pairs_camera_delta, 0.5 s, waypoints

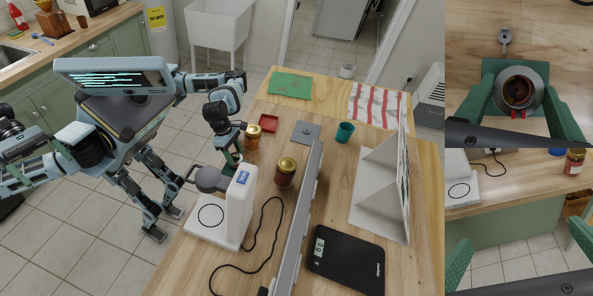R -488 58 725, 69 72 6, -50 53 -68, 110. L 51 34 1007, 37 78 50, -53 62 -58, 55. Base. Camera 847, 0 -69 -73

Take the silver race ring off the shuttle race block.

R: position x=+0 y=+0 z=+0 | L: position x=+59 y=+57 z=-57 rotation rx=-0.1 ry=+0.6 rz=+0.6 grip=-10 | base forward=+0 left=+0 turn_left=+0.0
